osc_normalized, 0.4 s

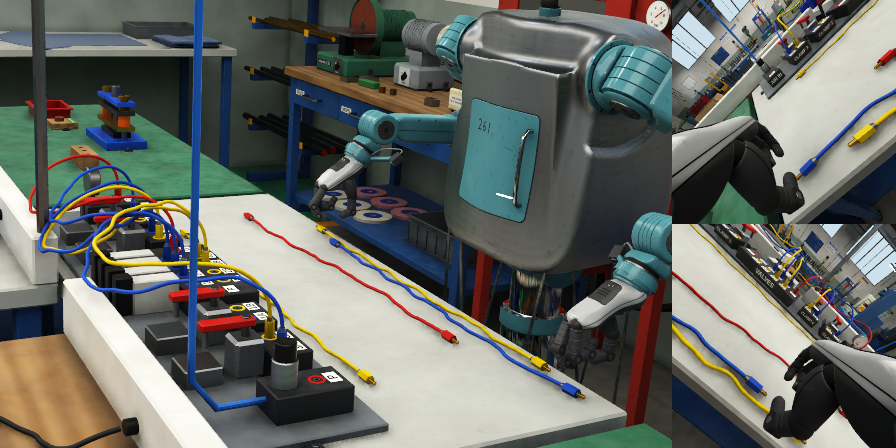R 239 -391 47, 0 0 -100, 100 -1 0, 16, tips 17 25 106, 17 69 107, 7 43 74. L 244 406 46, 0 0 -100, -100 0 0, 16, tips 17 -25 107, 17 -69 108, 7 -43 74. Base. Camera 1219 1417 633, -46 -84 -28, -88 46 6

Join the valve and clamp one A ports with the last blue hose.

[0.009, 0.029, -0.022, -0.004, 0.015, 0.007, 0.67, 0.000, 0.000, 0.000, 0.000, 0.000, 0.000, 0.000, 0.000, 0.000, 0.003, -0.017, -0.043, -0.002, 0.022, 0.021, 0.67, 0.000, 0.000, 0.000, 0.001, 0.007, 0.000, 0.000, 0.000, 0.000, 0.000, 0.000, 0.000]
